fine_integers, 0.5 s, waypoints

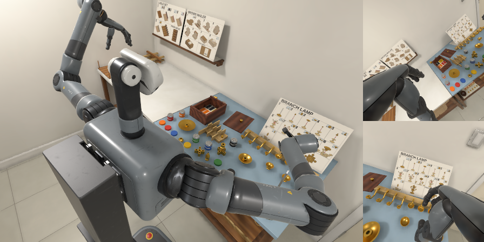R 696 -338 235, 9 34 -94, 96 -28 -1, 19, tips 17 21 108, 26 71 109, 6 44 75, -13 40 66. L 399 549 586, 0 0 -100, -98 20 0, 96, tips 17 13 122, 29 -106 123, 6 -107 125, -18 -107 121. Base. Camera -194 -374 966, 60 49 -63, 66 -75 5
69561,-33819,23468,-23180,-17311,-4099,1950,1725,2146,10755,2619,7116,10889,560,4375,7509,-1311,4020,6638,39905,54924,58617,-19875,24300,-61,9600,1687,1267,12195,2906,-10601,12348,560,-10693,12459,-1799,-10702,12099,0,0,0

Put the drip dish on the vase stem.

69595,-33762,23444,-23193,-17316,-4100,1922,1669,2151,10791,2604,7133,10895,560,4377,7521,-1313,4020,6649,39743,54979,58593,-19866,24288,-88,9600,1685,1264,12196,2906,-10598,12349,560,-10690,12459,-1799,-10703,12099,-96,-16,2862
